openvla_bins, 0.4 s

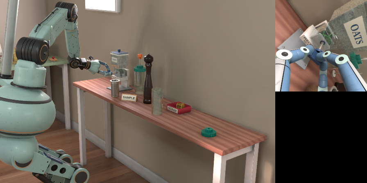R -185 -132 2373, 81 22 55, 59 -26 -76, 19, tips 0 -26 146, -3 -2 140, -17 16 146. Base. Camera 649, 0 -96 -27

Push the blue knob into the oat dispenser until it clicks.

130 128 130 128 128 128 8 128 122 132 136 133 138 119 130 137 128 128 128
